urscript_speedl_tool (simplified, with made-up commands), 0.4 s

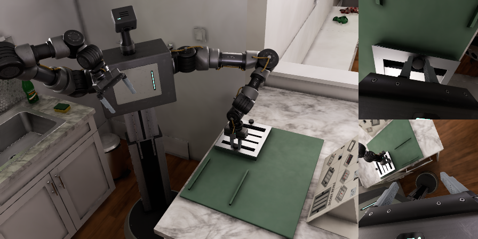R -292 674 1076, 42 90 -10, -63 22 -74, 110. L 186 1124 1258, 0 100 0, -85 0 52, 29. Base. Camera 1184, -6 59 80, 100 10 0

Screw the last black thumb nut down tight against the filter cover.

right: speedl(in_tool([0.000, 0.000, 0.000, 0.00, 0.00, 0.00]), a=5)
right: rq_move(0)
left: speedl(in_tool([0.000, 0.000, -0.002, 0.00, 0.01, 2.05]), a=5)
left: rq_move(255)
set_base([0.000, 0.000, 0.000])
